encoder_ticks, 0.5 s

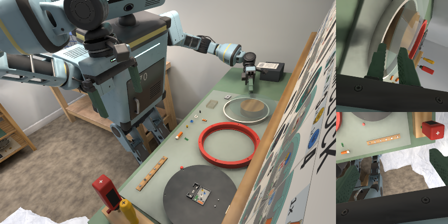R joints 7 125 35 116 -50 92 -140, 343 -335 416, 0 0 -100, 0 -100 0, 110. L joints 26 63 -21 83 129 -61 -1, 453 380 60, 33 -82 -46, 17 -43 89, 20. Torso joints 476. Base. Camera 722 -583 651, -56 60 -57, 80 58 -18
2128,3468,2441,3365,1481,3100,460,110,2338,2763,1805,2998,3521,1351,2037,20,476,0,0,2048

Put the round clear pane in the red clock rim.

2128,3468,2441,3365,1481,3100,460,110,2348,2725,1804,2991,3524,1354,2030,20,476,0,0,2048
